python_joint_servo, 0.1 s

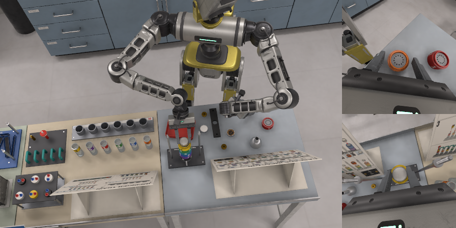R joints 85 30 -95 109 -129 71 70, 501 -42 204, 55 16 -82, 28 -96 0, 39. L joints 73 30 -124 111 90 -90 42, 189 219 32, -52 49 -70, 69 72 0, 74. Torso joints 454. Base. Camera 1116 150 1625, -45 -17 -88, -21 97 -8
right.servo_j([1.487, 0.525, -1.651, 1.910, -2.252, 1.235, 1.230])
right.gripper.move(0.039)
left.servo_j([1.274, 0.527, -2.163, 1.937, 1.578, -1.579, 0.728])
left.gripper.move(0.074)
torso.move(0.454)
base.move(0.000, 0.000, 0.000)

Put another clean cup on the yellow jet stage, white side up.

right.servo_j([1.473, 0.521, -1.658, 1.900, -2.271, 1.223, 1.232])
right.gripper.move(0.029)
left.servo_j([1.262, 0.521, -2.167, 1.920, 1.568, -1.571, 0.722])
